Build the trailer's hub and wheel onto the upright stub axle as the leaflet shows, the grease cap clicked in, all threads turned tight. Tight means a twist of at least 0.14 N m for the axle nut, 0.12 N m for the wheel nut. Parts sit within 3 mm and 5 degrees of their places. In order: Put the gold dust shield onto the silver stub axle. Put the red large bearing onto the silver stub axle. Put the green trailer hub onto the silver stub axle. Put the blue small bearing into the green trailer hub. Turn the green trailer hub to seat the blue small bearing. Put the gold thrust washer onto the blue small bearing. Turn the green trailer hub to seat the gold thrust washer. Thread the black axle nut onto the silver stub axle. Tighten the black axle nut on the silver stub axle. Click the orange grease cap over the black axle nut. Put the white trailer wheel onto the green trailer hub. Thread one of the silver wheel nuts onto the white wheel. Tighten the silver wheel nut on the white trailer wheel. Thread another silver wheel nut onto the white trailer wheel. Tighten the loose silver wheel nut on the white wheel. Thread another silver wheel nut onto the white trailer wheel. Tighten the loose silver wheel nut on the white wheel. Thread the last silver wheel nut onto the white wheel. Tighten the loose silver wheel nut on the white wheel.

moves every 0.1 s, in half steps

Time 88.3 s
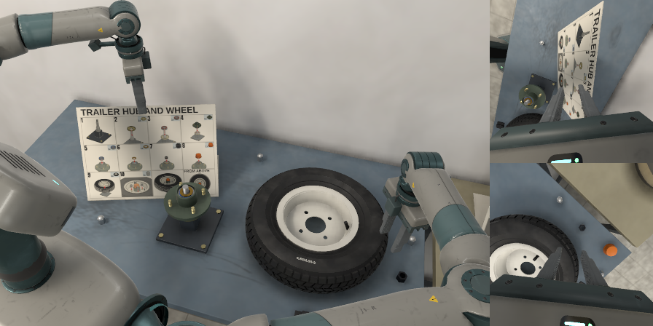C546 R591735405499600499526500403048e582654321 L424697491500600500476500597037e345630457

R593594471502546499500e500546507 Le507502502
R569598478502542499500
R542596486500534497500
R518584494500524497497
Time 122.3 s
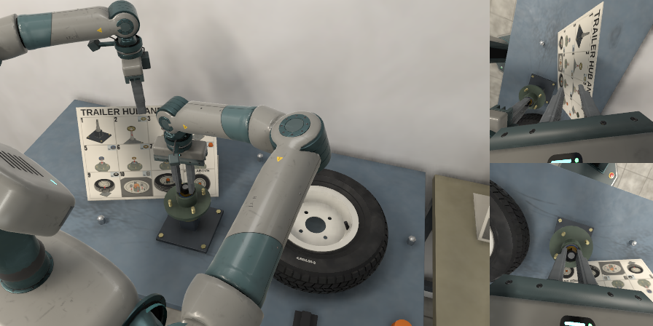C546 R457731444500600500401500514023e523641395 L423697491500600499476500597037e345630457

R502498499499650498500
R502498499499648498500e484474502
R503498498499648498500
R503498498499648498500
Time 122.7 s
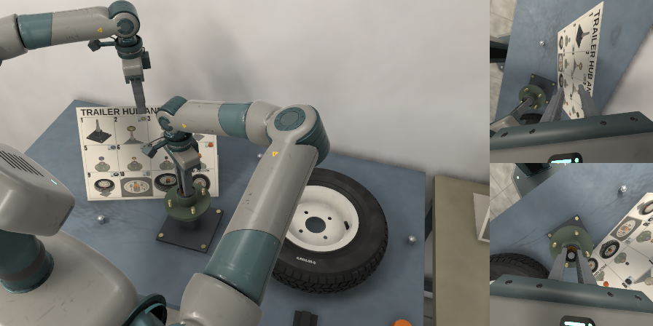C546 R456731444499600500445500583023e521637395 L423697491500600499476500597037e345630457

R503498498499650498500
R503498498499642498500
R503498498499602498500
R503498498499556498513
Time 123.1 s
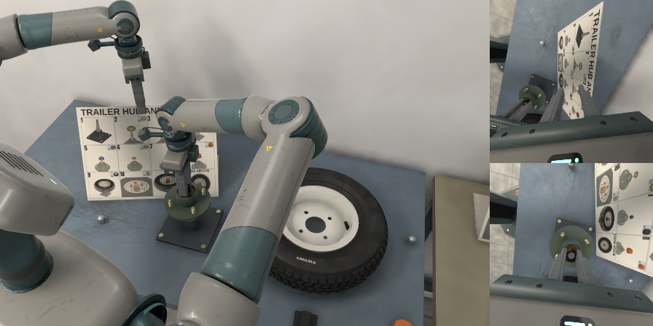C546 R456731444500600500523500597024e519632395 L423697491500600499476500597037e345630458

hold
hold
R502498496500502500500
R501498494500494500500
R500498497500454500500
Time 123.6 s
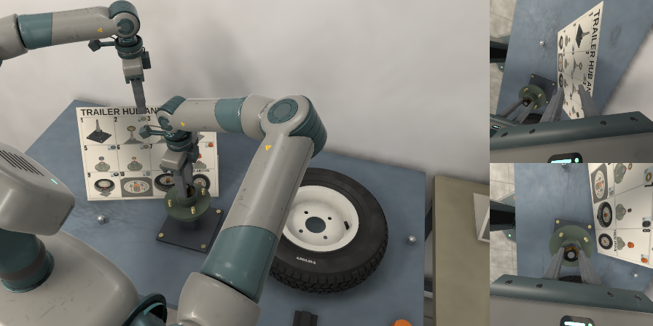C546 R457731444500600500528500596036e519632395 L423697491500600499476500597037e345630458

R500498497500408500500
R500498497500372500500
R502498496501358502500
R500498497501354502500
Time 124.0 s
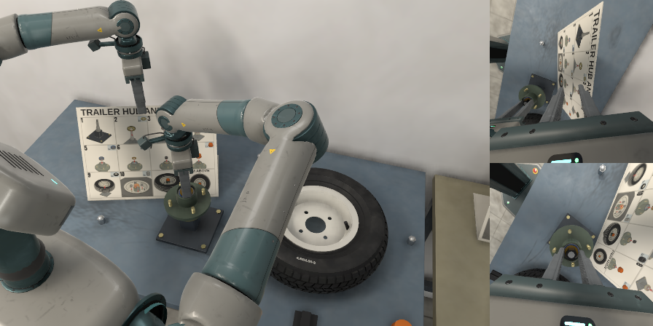C546 R457731444500600500469500595036e521636395 L423697491500600499476500597037e345630457

R500498497500352500500
R500498497500352500500
R500500497500350500500
R500498497501352502500e504520502
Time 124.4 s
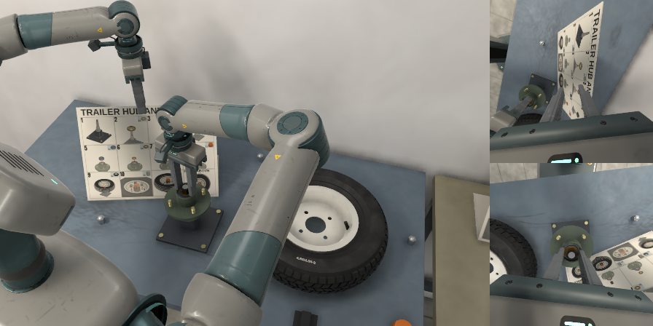C546 R457731444500600500409500541036e523640395 L423697491500600499476500597037e345630457

R502498496501352502500
R500498497501352502500
R500498497500350500500
R500498497500350500500
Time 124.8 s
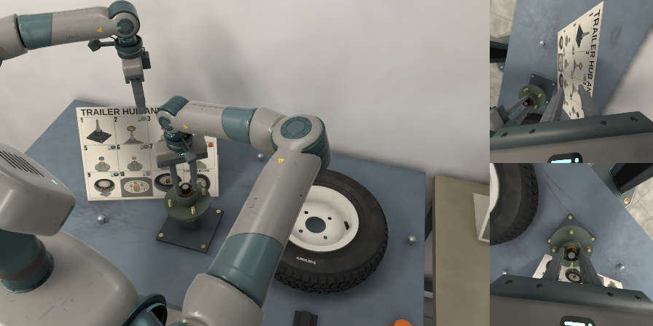C546 R457731444500600500408500460036e524643395 L423697491500600499476500597037e345630457

R500498497500352500500
R500498497501352502500
R500498497501352502500
R502498496500352500500e501516502
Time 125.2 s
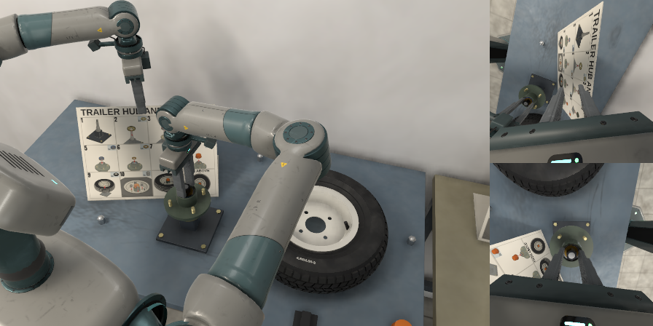C546 R457731444500600500459500409036e525647395 L423697491500600499476500597037e345630457

R500498497500352500500
R500498497500352500500
R500500497500358500500
R500498497500398500500
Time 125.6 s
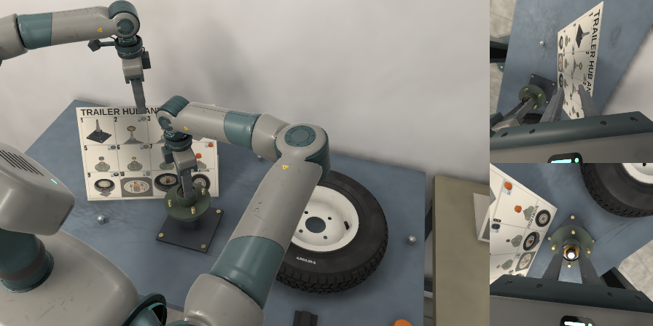C546 R457731444500600500540500408036e525649395 L423697491500600499476500597037e345630457

R500498497500442500500
hold
hold
hold
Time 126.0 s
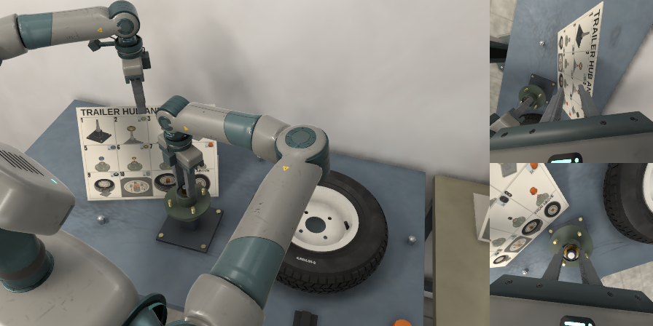C546 R457731444500600500569500428036e525649396 L423697491500600499476500597037e345630458

hold
R500498497500502500464
hold
hold
